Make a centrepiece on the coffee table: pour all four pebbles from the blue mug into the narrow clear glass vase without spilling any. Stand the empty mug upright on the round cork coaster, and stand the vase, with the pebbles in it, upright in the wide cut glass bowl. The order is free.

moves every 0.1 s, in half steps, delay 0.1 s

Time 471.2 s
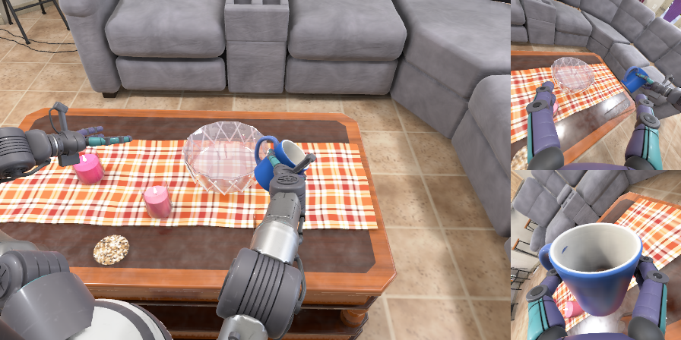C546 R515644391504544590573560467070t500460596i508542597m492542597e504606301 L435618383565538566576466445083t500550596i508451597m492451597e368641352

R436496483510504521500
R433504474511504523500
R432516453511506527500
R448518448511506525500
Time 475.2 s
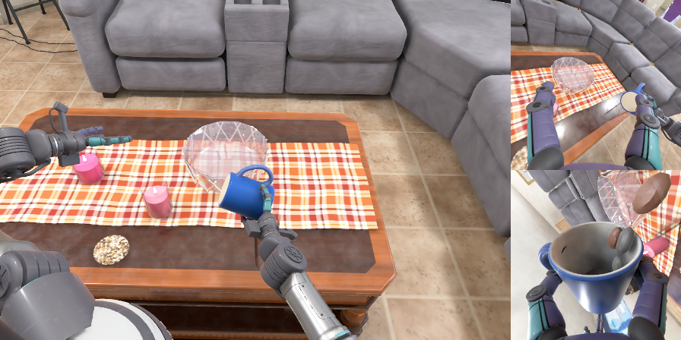C546 R502653372470515594460588473070t500461596i508542597m492542597e534644280 L435618383565538566576466445083t500550596i508451597m492451597e368641352

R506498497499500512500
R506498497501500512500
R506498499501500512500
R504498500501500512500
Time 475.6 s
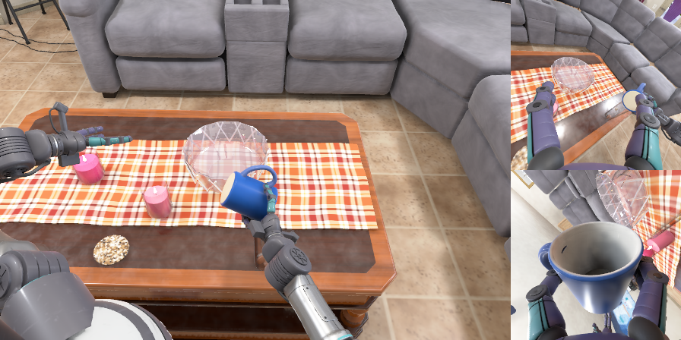C546 R503653372469513594452584473070t500460596i508542597m492542597e534645279 L435618383565538566576466445083t500550596i508451597m492451597e368641352

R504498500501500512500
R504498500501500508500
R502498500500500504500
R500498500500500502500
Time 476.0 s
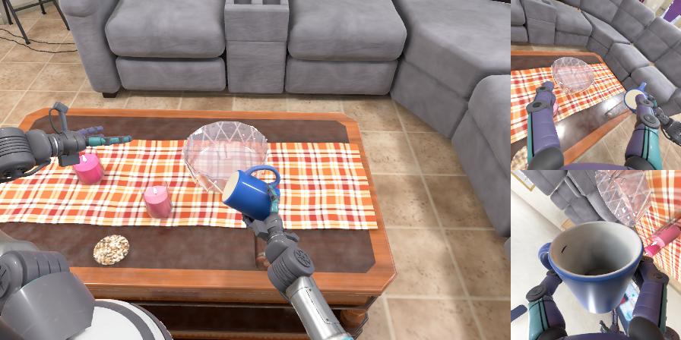C546 R504653372468510594447580474070t500460596i508542597m492542597e534646279 L435618383565538566576466445083t500550596i508451597m492451597e368641352

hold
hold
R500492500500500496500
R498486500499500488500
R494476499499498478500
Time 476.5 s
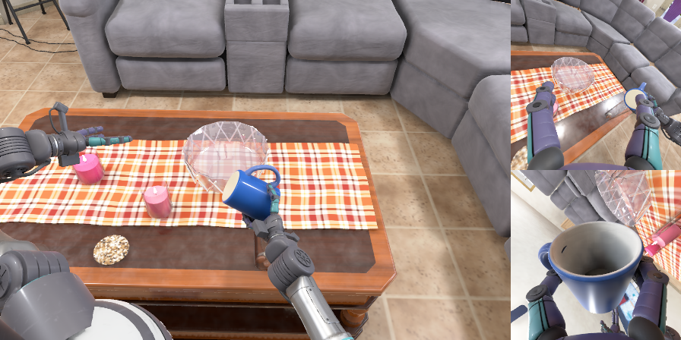C546 R504652372468510594447581473070t500460596i508542597m492542597e534645279 L435618383565538566576466445083t500550596i508451597m492451597e368641352

R488468499501496470500
R476470501498496466500
R466480502498494464500
R460490503500494462500
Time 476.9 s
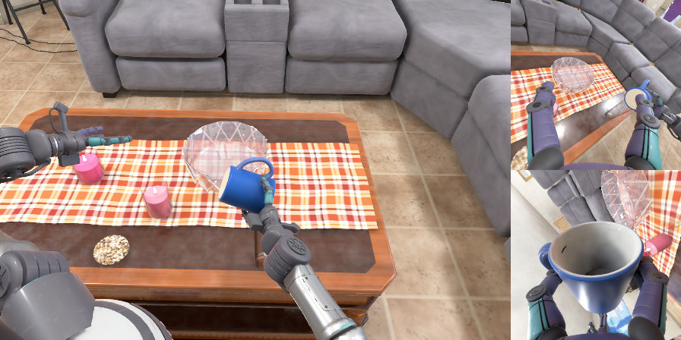C546 R501647372469518593465589472070t500461596i508542597m492542597e535636281 L435618383565538566576466445083t500550596i508451597m492451597e368641352

R458498503500494462500
R456506503500494462500
R458512503502494462500
R462516502502494462500
